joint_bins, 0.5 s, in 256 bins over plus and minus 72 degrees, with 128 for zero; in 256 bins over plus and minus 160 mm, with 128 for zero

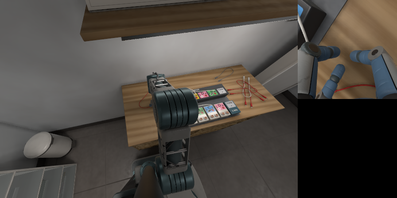R joints -101 13 29 105 22 45 -101, 139 541 45, 26 -3 -96, -96 11 -26, 120, tips 0 -32 158, 20 0 157, 0 106 150, -20 0 157. Torso joints 521. Base. Head 78 60. Camera -46 229 696, 10 49 -87, 98 -21 0

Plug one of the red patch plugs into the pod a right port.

137 120 138 98 117 148 80 190 128 128 128 128 128 128 128 128 128 128 128 128 128 128 128 128 128 128
